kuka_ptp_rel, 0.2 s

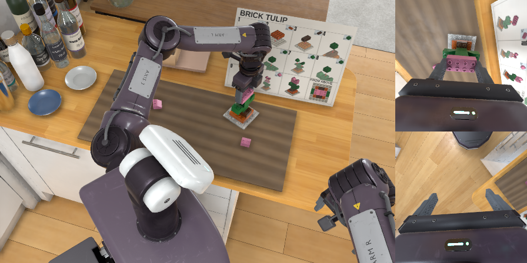R joints -23 146 46 119 -66 46 163, 408 -175 323, 0 0 -100, 0 100 0, 110. L joints 112 41 -129 72 -72 22 45, 574 355 140, -1 1 -100, 96 27 0, 62. Torso joints 830. Base. Camera -20 -232 1176, 30 45 -84, 83 -56 0

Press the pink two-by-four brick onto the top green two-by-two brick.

L: PTP_REL {A1 0.03, A2 0.06, A3 0.01, A4 0.13, A5 0.01, A6 -0.13, A7 0.10}
L: GRIP(75.3)
